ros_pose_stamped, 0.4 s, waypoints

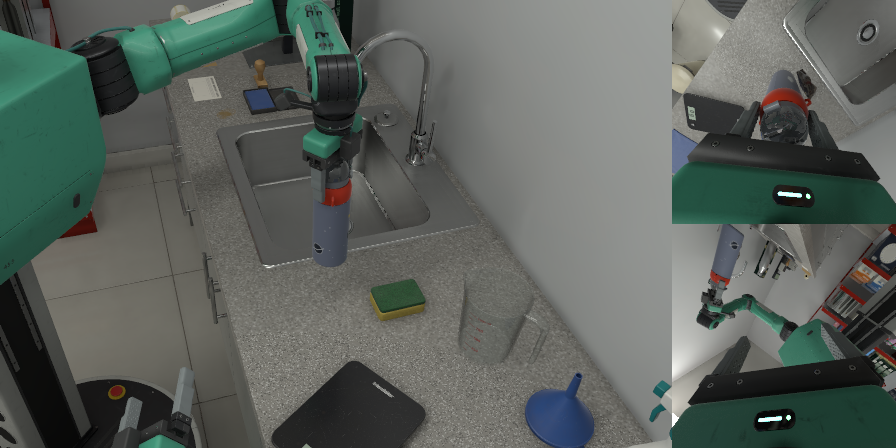R 459 -127 1079, -46 89 3, -67 -32 -67, 106. L 509 311 1180, 0 1 -100, 13 99 1, 68. Camera 912 -531 1911, -32 68 -66, 89 45 4
right_pose: {position: {x: 0.4588, y: -0.1275, z: 1.0789}, orientation: {x: -0.684, y: 0.122, z: 0.437, w: 0.571}}
right_gripper: {position: 0.1060}
left_pose: {position: {x: 0.5088, y: 0.3115, z: 1.1803}, orientation: {x: 0.066, y: 0.998, z: 0.007, w: 0.002}}
left_gripper: {position: 0.0679}

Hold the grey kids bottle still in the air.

right_pose: {position: {x: 0.4563, y: -0.1116, z: 1.0631}, orientation: {x: -0.567, y: 0.136, z: 0.495, w: 0.644}}
right_gripper: {position: 0.0999}
left_pose: {position: {x: 0.5004, y: 0.2272, z: 1.1930}, orientation: {x: 0.213, y: 0.977, z: 0.007, w: 0.002}}
left_gripper: {position: 0.0581}
